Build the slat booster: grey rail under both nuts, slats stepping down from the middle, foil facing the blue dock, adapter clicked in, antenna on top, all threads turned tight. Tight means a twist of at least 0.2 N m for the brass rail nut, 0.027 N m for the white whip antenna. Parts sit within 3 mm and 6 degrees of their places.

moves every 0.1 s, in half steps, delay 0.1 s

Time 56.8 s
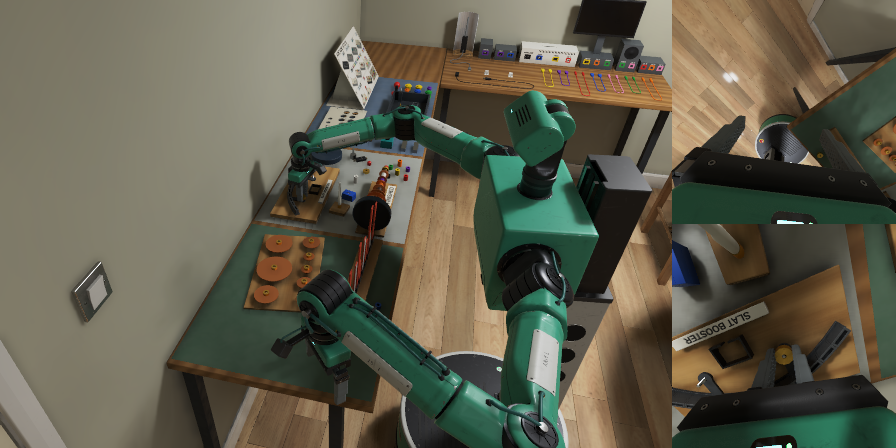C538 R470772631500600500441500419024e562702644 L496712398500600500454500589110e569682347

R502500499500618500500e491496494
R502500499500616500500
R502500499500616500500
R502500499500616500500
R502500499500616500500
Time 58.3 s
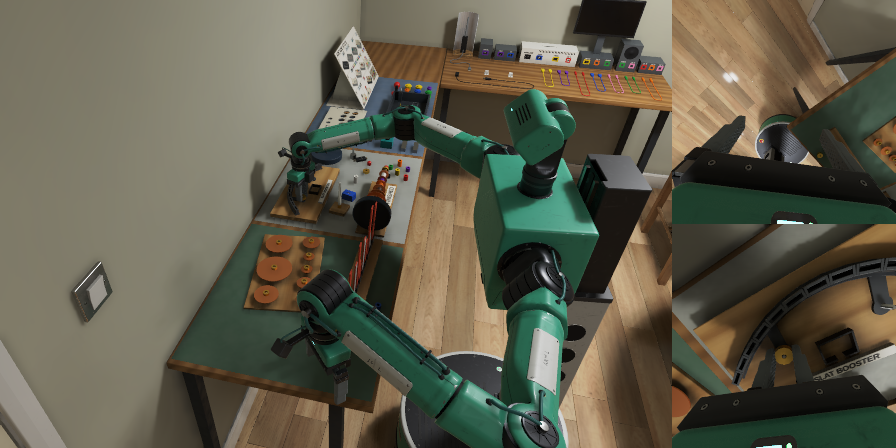C538 R470772631499600500576501564024e562702644 L496712398500600500454500589110e570681347

R502500496500616500500
R502500496500616500500
R502500496500616500500
R502500496500616500500
R502500496500616500500
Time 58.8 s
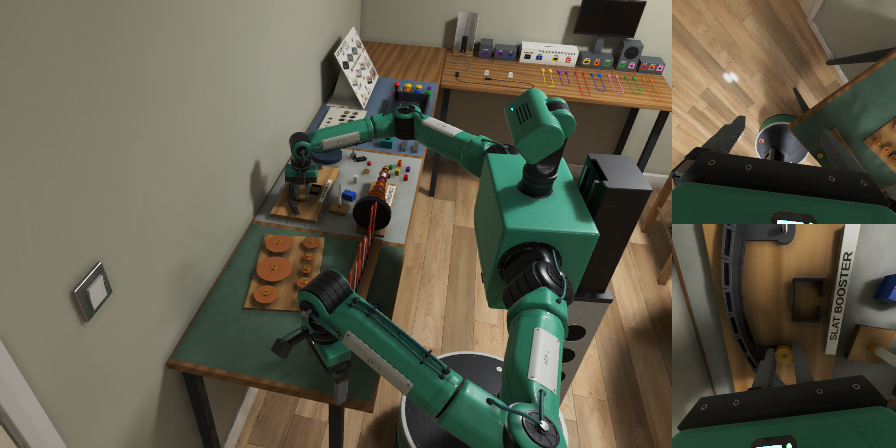C538 R470772631499600500596501472024e562702644 L496712398500600500454500589110e570681347

R502500496500610500500e495496496
R502500496500568500500
R501500497500524500500
hold
hold
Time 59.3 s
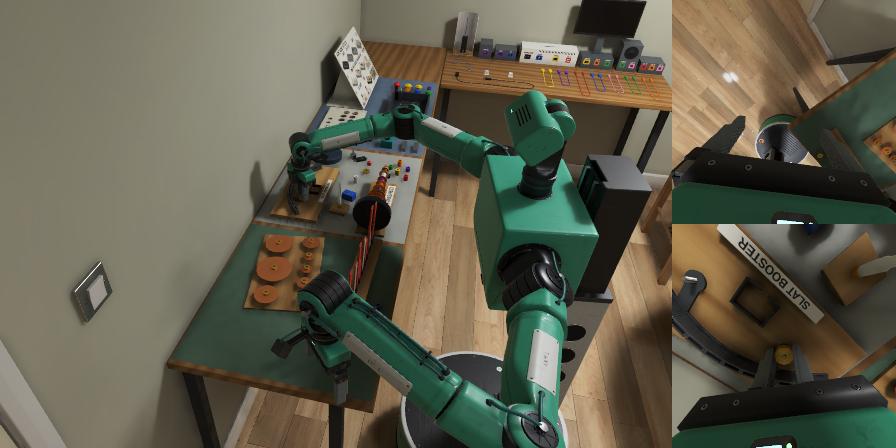C538 R470772631500600500561500421024e562701644 L496712398500600500453500589110e569682347

R501500497498500501510
R501500497498500501509
hold
R503498501500498500500
R503496501500490500500
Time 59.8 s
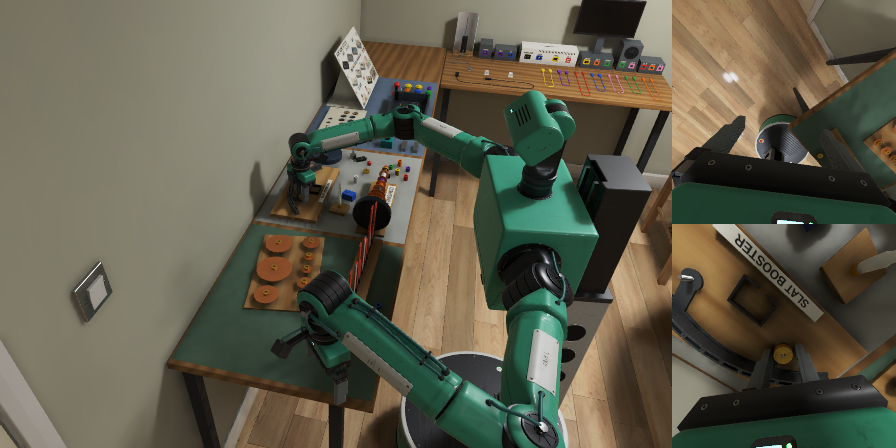C538 R470772630500600500561500421033e562701644 L495712398500600500453500589110e569682347

R503498501500452500500
R503498501500408500500
R503498501500388500500
R502498499500384500500
R502498499500384500500
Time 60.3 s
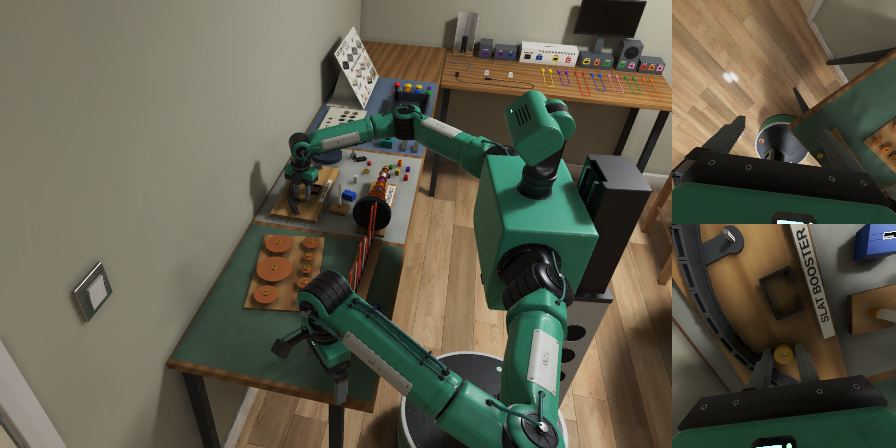C538 R470772631500600500599500487033e562702644 L496712398500600500454500589110e569682347

R503498501500384500500e492498496
R501498502500384500500
R500498500500384500500
R503500501500382500500
R503498501498382501500
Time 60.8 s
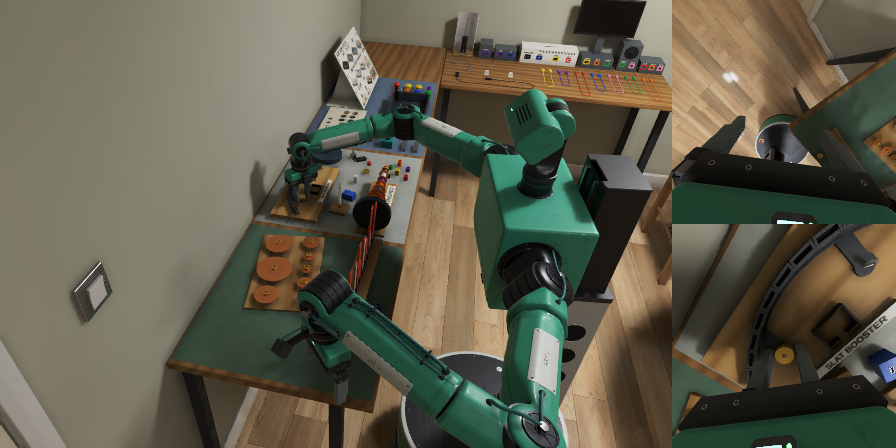C538 R470772631500600500566500575033e562702644 L496712398500600500454500589110e570681347

R503498501498384501500
R502498499500384500500e498496497
R502498499500384500500
R502496499500384500500
R503498501500384500500
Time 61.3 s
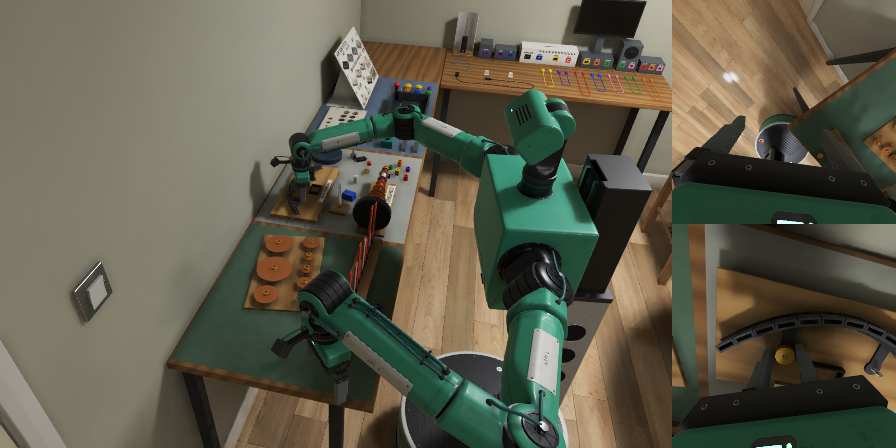C538 R470772631500600500454500589033e562702644 L496712398500600500453500589110e570682347

R503498501500384500500
R503498501500384500500
R502498499500384500500
R502498499500382500500e492498496
R503500501500382500500
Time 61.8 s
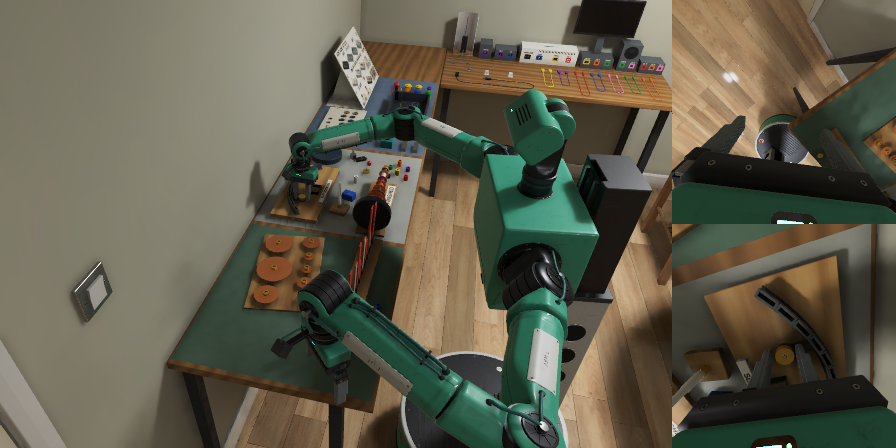C538 R470772630500600500401500511033e562702644 L496712398500600500454500589110e570682347

R501498502500384500500
R501498502499384498500
R502498499499384498500
R502498499500392500467
R503498501500432500500
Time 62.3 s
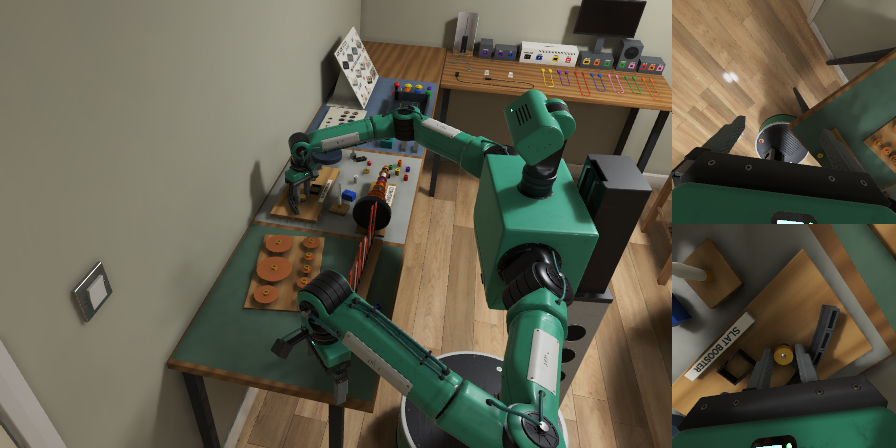C538 R470772631500600500452500412028e562703644 L495712398500600500454500589110e569682347

R502498499500474500500
hold
R502498499500508500500
R502498499500548500500e498494497
R502498499500588500500
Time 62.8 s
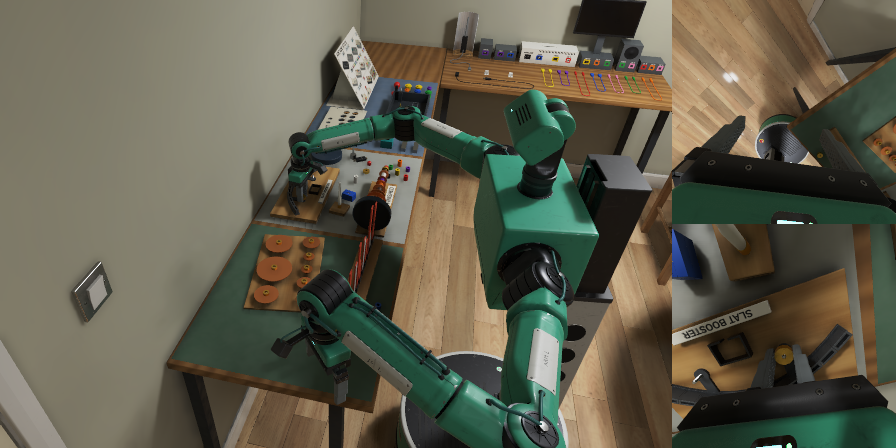C538 R470772631500600500456500410026e562702644 L496712398500600500454500589110e569682347

R502498499500608500500
R502498499500610500500
R502498499501610502500
R502498499501610502500
R502498499500612500500e498496497
